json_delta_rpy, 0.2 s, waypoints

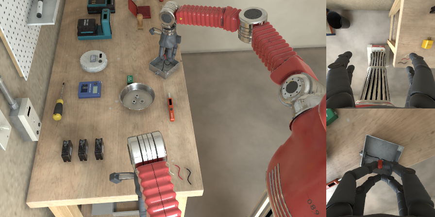R 351 -762 76, 0 0 -100, -45 -89 0, 5, tips 19 -11 144, 18 10 145, -18 5 145, -18 -4 146. L 469 -39 249, 0 0 -100, 0 -100 0, 126, tips 18 74 147, 18 -74 147, -18 -74 147, -18 74 147. Camera 468 302 1055, -6 -62 -78, -100 8 1

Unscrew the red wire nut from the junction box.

{"right": {"position": {"x": -1.7, "y": -8.5, "z": -2.3}, "rotation": {"roll": 0.3, "pitch": 0.2, "yaw": 27.3}, "grip": 0.00, "thumb": {"thumb_x": -0.2, "thumb_y": 23.0, "thumb_z": -13.6}, "index": {"index_x": 0.0, "index_y": -34.6, "index_z": -22.2}, "middle": {"middle_x": 0.0, "middle_y": -35.8, "middle_z": -26.1}, "ring": {"ring_x": 0.0, "ring_y": 37.0, "ring_z": -27.0}}, "left": {"position": {"x": 0.5, "y": -0.5, "z": -0.2}}}
